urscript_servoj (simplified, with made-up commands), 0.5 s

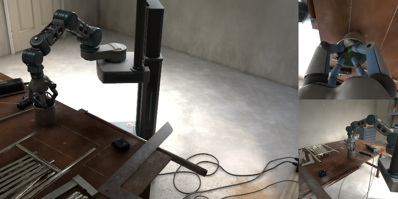R joints -20 -37 48 71 -4 71 55, 448 435 114, -11 -13 -99, 99 9 -12, 38, tips 0 -29 158, 28 0 157, 0 28 157, -28 0 157. Torso joints 537. Camera 235 1926 1002, -18 -84 -50, -98 17 7
servoj([-0.3424, -0.6542, 0.8386, 1.2310, -0.0686, 1.2398, 0.9642])
rq_move(195)
set_thumb([0.000, -0.029, 0.158])
set_index([0.028, 0.000, 0.157])
set_middle([0.000, 0.028, 0.157])
set_ring([-0.028, 0.000, 0.157])
set_torso([0.537])

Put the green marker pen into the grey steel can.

servoj([-0.3460, -0.6493, 0.8252, 1.2261, -0.0716, 1.2580, 0.9664])
rq_move(177)
set_thumb([0.000, -0.034, 0.157])
set_index([0.033, 0.000, 0.157])
set_middle([0.000, 0.033, 0.158])
set_ring([-0.034, 0.000, 0.157])
